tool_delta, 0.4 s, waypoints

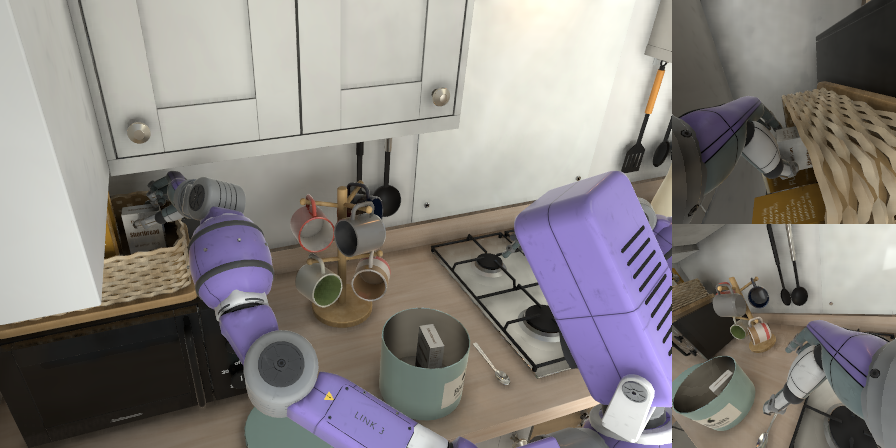R 389 657 898, -63 68 -37, -50 1 87, 59, tips 15 -4 124, 15 98 126, 6 43 74, -10 40 66. L -350 500 846, -89 45 8, -3 11 -99, 29, tips 15 -16 124, 15 -77 125, 7 -44 74, -10 -40 66. Camera 877, 0 53 85, 100 0 0

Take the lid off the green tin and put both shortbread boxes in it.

R501500500500500500499t500500500i501500500m500500499r500500499 L493505521498503499501t500500500m500500500r500500499
